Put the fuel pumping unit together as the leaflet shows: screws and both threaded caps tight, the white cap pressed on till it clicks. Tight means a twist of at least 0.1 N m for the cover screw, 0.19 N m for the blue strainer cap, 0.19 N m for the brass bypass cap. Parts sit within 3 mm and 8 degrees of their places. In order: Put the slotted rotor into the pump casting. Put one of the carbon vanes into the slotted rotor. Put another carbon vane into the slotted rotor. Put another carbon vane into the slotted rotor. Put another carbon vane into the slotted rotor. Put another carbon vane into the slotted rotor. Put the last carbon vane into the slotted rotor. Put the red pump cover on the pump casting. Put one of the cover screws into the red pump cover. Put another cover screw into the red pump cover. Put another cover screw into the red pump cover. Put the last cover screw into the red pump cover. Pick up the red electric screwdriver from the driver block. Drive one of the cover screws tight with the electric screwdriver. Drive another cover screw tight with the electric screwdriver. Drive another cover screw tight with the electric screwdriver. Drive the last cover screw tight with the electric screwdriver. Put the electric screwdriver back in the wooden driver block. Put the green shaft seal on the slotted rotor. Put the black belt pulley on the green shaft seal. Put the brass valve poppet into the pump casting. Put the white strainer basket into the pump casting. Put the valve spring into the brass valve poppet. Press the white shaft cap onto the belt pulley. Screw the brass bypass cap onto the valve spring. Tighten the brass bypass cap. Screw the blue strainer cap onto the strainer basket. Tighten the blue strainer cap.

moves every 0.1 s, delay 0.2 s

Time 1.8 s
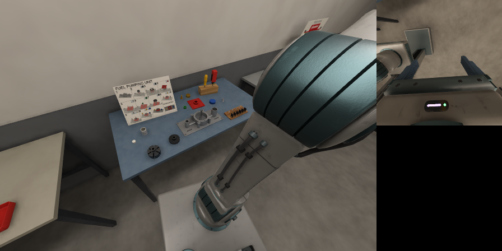C549 R611585328500600501596500529110e536521282

B528498441
B532498434
R501500500 B534498432
B534498432
B532498435
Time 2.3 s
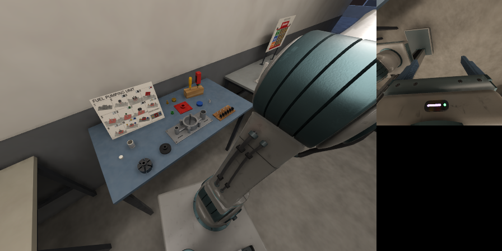C549 R611585328500600501596500529110e536521283

B528498443
B522499456
B515499471
R499500500 B507500488
B503500504
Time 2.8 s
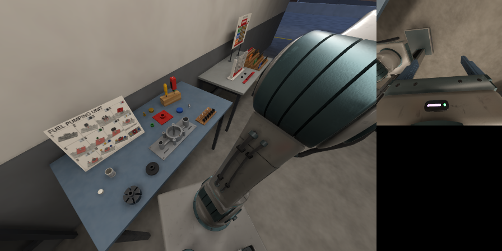C549 R612585328500600501596500529110e536521281

B505500520
B511500536
R499500503 B516500550
B520501561
B523501569
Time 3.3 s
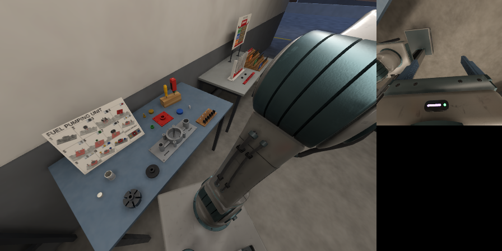C549 R611585328500600501596500529110e535521282

B524501573
R499500501 B524501573
B524501572
B522501566
B518501556
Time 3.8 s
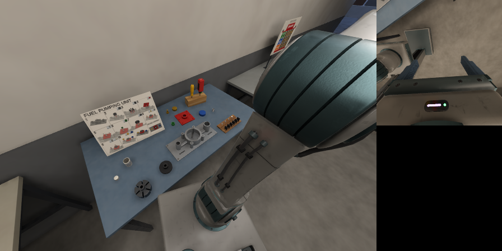C549 R611585329500600501596500529110e535521282

B513501542
R501499498 B508500526
B504500510
R501500498
hold
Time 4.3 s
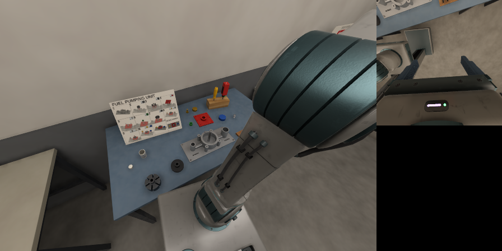C549 R611585329500600500596500529110e536521281

hold
hold
hold
R489503511
R477507524500499500460
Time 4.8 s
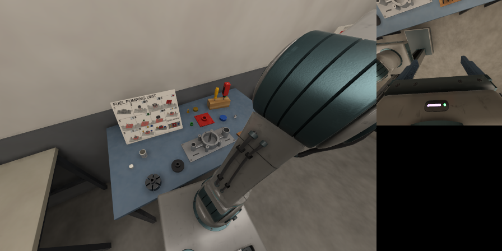C549 R611585328500600501596500529110e536521281

R468511531500499500460
R464515533500499500460
R461517532500499500479
R459518531500498500500
R458519529
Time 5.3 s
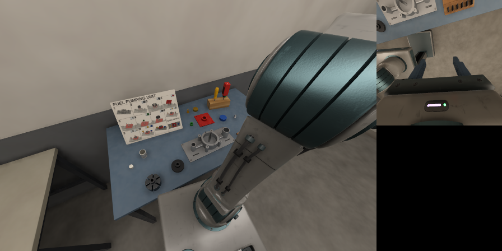C549 R597590342500600500595500530055e533521281

R458520526500499500500
R458520524500499500500
R457521522501498500500
R455522519
R455523517
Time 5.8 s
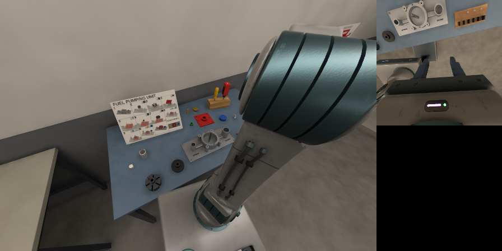C549 R574601357500600500594500533054e531521282

R455523515500499500500
R454524512500498501500
R453525508
R454525505500499500500
R454525503500499500500
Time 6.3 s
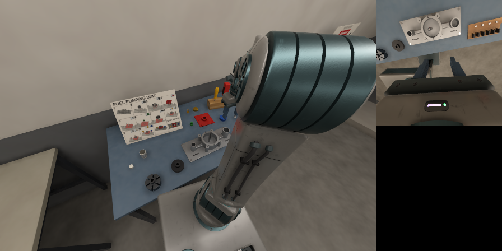C549 R548614365500600500594500535054e530521285

R454525500
R454525496500498500500
R453526493
R454526490
R455525488501499501500
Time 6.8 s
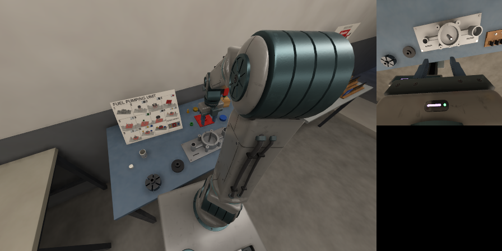C549 R523628365501600499593500537054e529522291

R457525484501498501500
R457525481
R458525479500499500500e497504517
R459525477500499500500
R461524474500499501500
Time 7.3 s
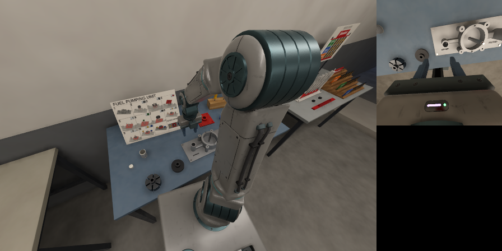C549 R499642356500600500592500539054e527524298

R461523471500498501500
R463523469
R464523468500499501500
R466522466500499501500
R467522464500499500500
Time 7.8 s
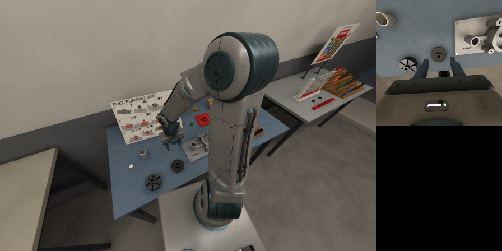C549 R478655341500600500591500541054e519527308

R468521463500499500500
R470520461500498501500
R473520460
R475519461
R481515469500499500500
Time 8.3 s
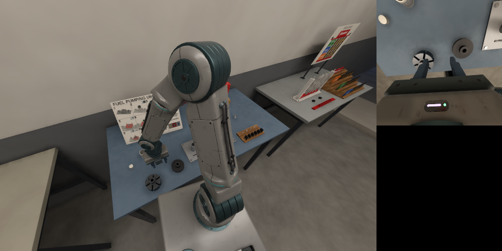C549 R461667320500600500590500543054e501532310

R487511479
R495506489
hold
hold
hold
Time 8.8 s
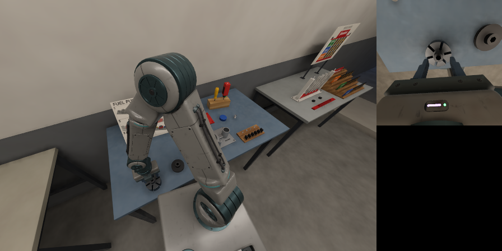C549 R454673308501600500590499544054e491534308

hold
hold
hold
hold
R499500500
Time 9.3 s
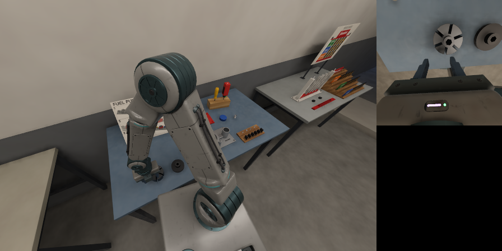C549 R454673308500600500590500544054e491534308

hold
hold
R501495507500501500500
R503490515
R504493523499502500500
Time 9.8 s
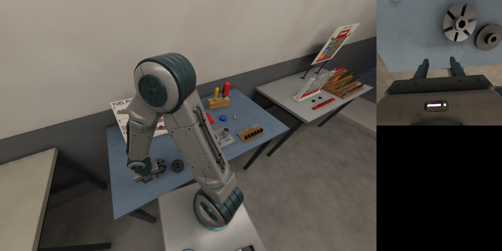C549 R453673308500600500590500544054e492534308

R504500526499502500500
R503506521500502500500
R502508512
R501506504
R500502502
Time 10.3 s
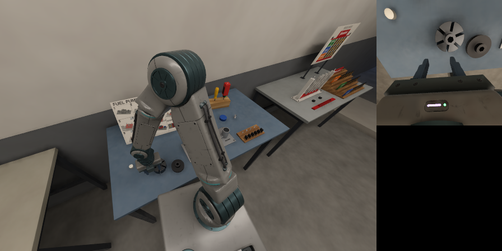C549 R455672319500600499591500541054e496535314

hold
hold
hold
hold
hold
R502495507500499500500
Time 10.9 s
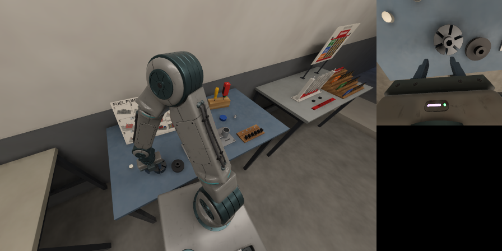C549 R455673320500600500591500541054e495536314

R503491515500498500500
R505493523500497500500
R506500526500496500500
R505506520500496500500
R503508512e501507514
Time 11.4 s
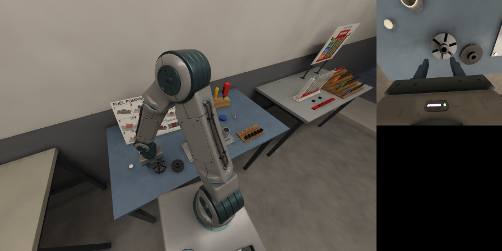C549 R457671329500600500589500545054e500536318

R501505505500499500500e500505509
hold
hold
R500500499
hold
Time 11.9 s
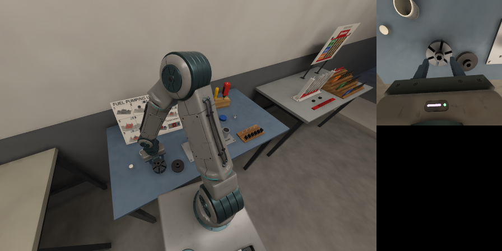C549 R457673332500600500588500547054e500538322

hold
hold
R500510500
R500520500
R499522501
R499517501
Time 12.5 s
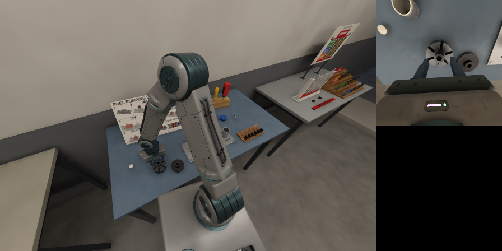C549 R458678332500600500588500547054e497540323

R501510500
hold
hold
R500499500500500500460
R500499500499500500460
